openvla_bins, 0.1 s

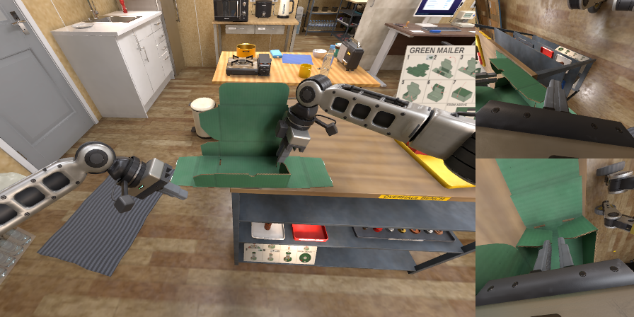R 131 -8 558, -18 68 71, -1 72 -69, 15. L -148 96 491, 64 48 60, -77 44 47, 0. Base. Head 0 46. Camera 1302, 0 -70 -71

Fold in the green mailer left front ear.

128 128 128 128 128 128 39 128 128 128 128 128 128 0 128 128 128 128 128
